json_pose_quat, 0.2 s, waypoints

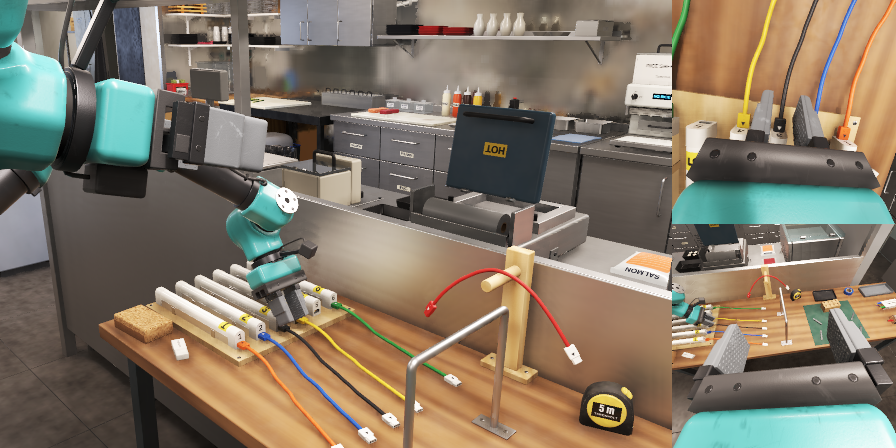R 343 -244 1321, 96 -6 -26, -2 -99 15, 94. L 716 157 908, 5 -56 -83, -100 -8 -1, 26. Camera 103 -666 1404, 63 72 -30, 75 -66 1
{"right": {"position": [0.343, -0.244, 1.321], "rotation": [0.066, 0.792, 0.040, 0.606], "gripper": 0.094}, "left": {"position": [0.716, 0.157, 0.908], "rotation": [0.197, 0.702, -0.648, 0.220], "gripper": 0.026}}

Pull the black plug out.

{"left": {"position": [0.715, 0.157, 0.894], "rotation": [0.194, 0.703, -0.649, 0.217]}}
